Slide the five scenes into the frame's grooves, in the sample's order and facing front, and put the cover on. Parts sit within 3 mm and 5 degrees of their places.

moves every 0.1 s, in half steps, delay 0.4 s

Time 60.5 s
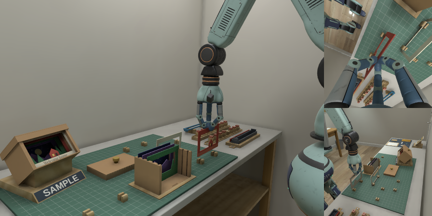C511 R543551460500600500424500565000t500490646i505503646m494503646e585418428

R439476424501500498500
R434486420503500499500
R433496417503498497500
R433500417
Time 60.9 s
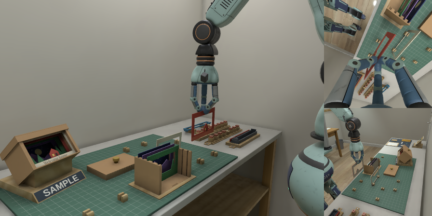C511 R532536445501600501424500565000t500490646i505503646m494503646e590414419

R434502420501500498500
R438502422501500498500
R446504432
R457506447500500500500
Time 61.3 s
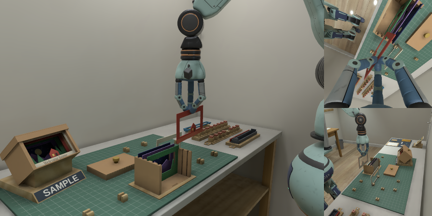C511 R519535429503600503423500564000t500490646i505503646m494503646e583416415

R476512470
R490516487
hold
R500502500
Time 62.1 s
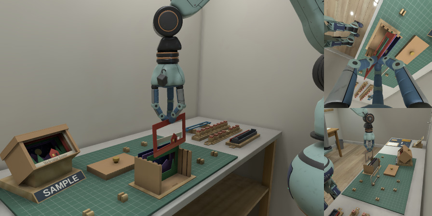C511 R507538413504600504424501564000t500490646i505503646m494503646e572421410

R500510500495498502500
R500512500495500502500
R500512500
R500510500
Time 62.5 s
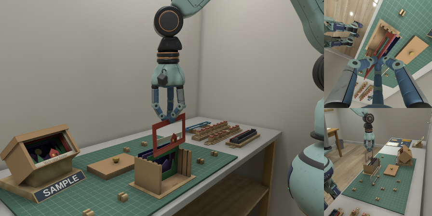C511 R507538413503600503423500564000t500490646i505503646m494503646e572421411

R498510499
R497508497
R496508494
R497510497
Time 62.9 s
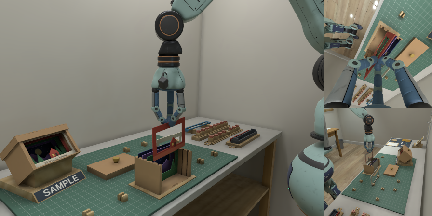C511 R507541413503600501423501564000t500490646i505503646m494503646e571421411

R500512500
hold
R500502500
hold
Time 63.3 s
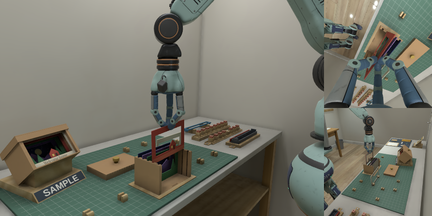C511 R506543412503600501423501564000t500490646i505503646m494503646e569422411

hold
R501512503497498503500
R504526506493498506500
R506542507493498506500
R505552504496500505500
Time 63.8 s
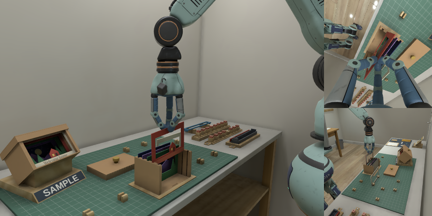C511 R506544412502600501423501564000t500490646i505503646m494503646e569422411

R502558501497500503500
R500556500
R500542500
R500526500
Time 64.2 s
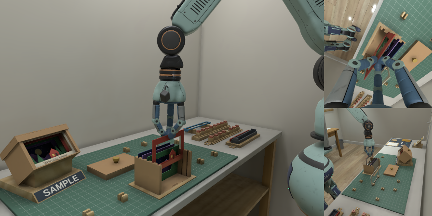C511 R507552413499600497422501563000t500490646i505503646m494503646e566425413

R500512500
hold
R500500500
hold
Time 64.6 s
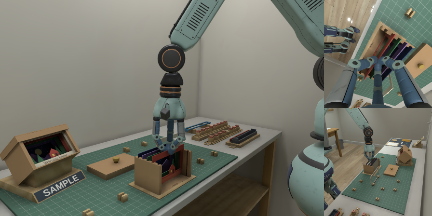C511 R507561413498600496422501563000t500490646i505503646m494503646e560429414

Rt500509495i488492492m512494492
Rt500503499i496497498m504498498
R501498498t500499500i501501500m499501500
R503492499t500497500i503502500m497502500
R503486499t500495500i504502500m496502500
R504474502t500486500i513507500m488506500
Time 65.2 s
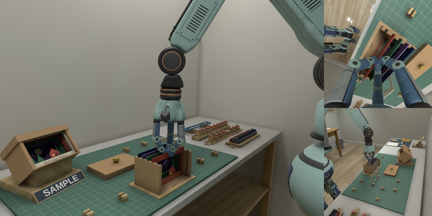C511 R507562413498600496422501563000t500490646i505503646m494503646e560429414

R505464513t500490500i514507500m489506500
R505470544t500494500i510505500
R503482575501502498500
R501492596503502499500
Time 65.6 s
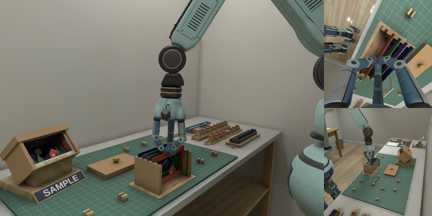C511 R507559413498600496422501563008t500486647i508506647m490506646e562427414

R501498605505502498500
R503500610505502498500
R503500610505502498500
R502504598
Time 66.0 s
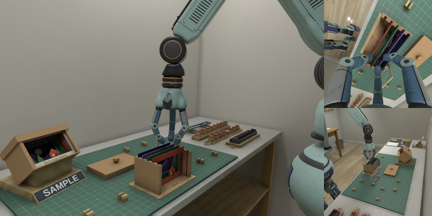C511 R508554427498600497423501564030t500477647i520512647m480511646e566426419

R502506583
R502512553
R501516524
R499510508
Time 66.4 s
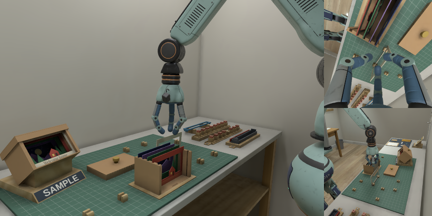C511 R508554448500600499424500565030t500477647i520512647m480511646e565429428

R499504502
hold
hold
R499508497t500505500i495497500m504498500
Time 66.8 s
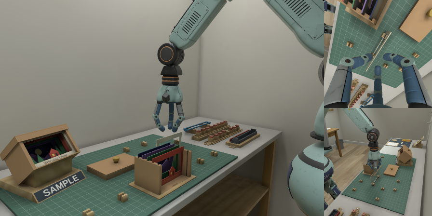C511 R508557458500600499424500565030t500477647i520512647m480511646e563432432

R500518496
R501524498t500505500m504498500
R500522500t500505500i495497500m504498500
R500516500t500505500i495497500m504498500
R500510500t500505500i495497500m504498500
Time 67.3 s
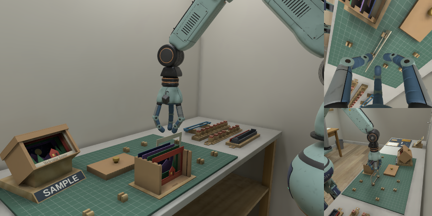C511 R508558458500600500424500565026t500479647i518511647m482510647e562433432

R499504502t500505500i495497500m504498500
Rt500505500i495497500m504497500
R497500501t500505500i495497500m504497500
Rt500501500i499499499m505497500
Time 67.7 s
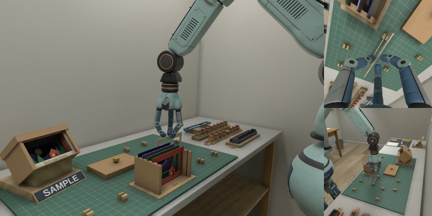C511 R508562458500600500424500565014t500486647i512507647m486508647e561435433

R500500500501502498500m505497500
Rm506497499
R500502500500500500500t500506498i495496498m504497498
R500498500t500511495i488493494m509494493
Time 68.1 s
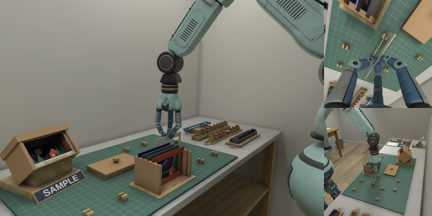C511 R508562458500600500424500565005t500490647i508505648m490506647e560435434

R500486500t500515493i483490490m514491489
R500468500t500514492i484490489m516490488
R500442496t500514492i484490489
R500422489m515490489
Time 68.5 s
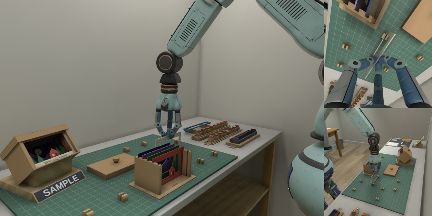C511 R508562458500600500424500565002t500490647i508505647m494505647e560435433

R502414470
R501416451
R503434427503500499500
R501456409503500497500
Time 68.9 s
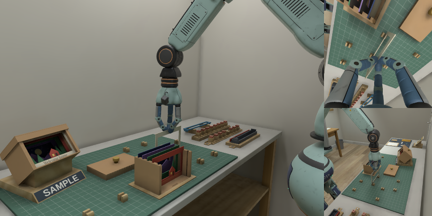C511 R508553458500600500424500565000t500492647i505504646m494504646e566429430

R501478400502500494500
R502492397502500496500
R503498395503500497500
R503500399
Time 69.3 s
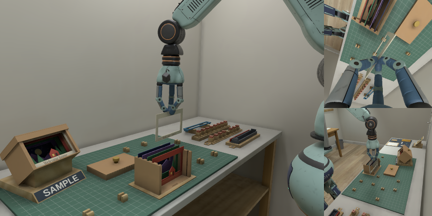C511 R509537445500600502424499565000t500492647i505504646m494504646e575421420

R502504414501500498500
R502508434
R501514461
R501516483498500499500
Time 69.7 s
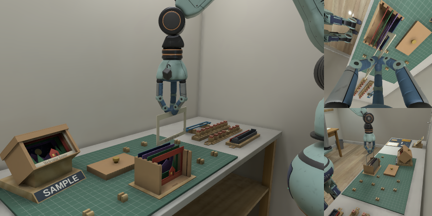C511 R510535419503600505424499565000t500492647i505504646m494504646e576419412

R500510496
hold
hold
hold
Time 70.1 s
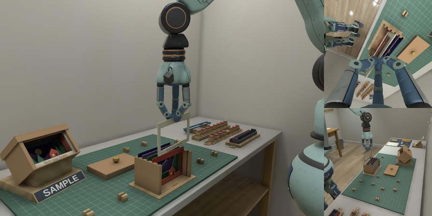C511 R510537410504600505424499565000t500492647i505504646m494504646e575419409

R500504500496500500500
R500508500491498501500
R501510503
R499510502
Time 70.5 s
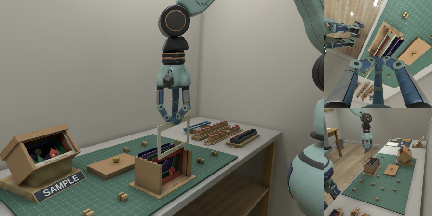C511 R510538409504600504424500565000t500492647i505504646m494504646e574419409

R501512498
R499512497
R497510497
R495508496
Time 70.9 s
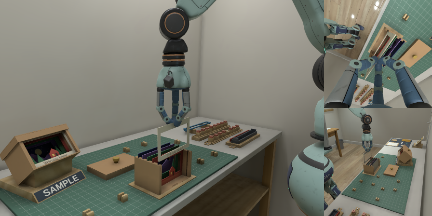C511 R510540410504600501423502564000t500492647i505504646m494504646e573420410

R497510497
R500510500
R502508501
hold
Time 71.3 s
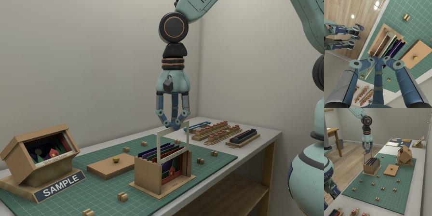C511 R510542409504600501423502564000t500492647i505504646m494504646e572421410

hold
hold
R501510503497500503500
R503524503494500504500
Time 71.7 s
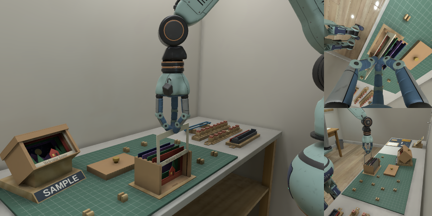C511 R510544409504600501423502564000t500492647i505504646m494504646e571421410

R504542506493500506500
R504554506493500506500
R503556503
R502554501
R500542500
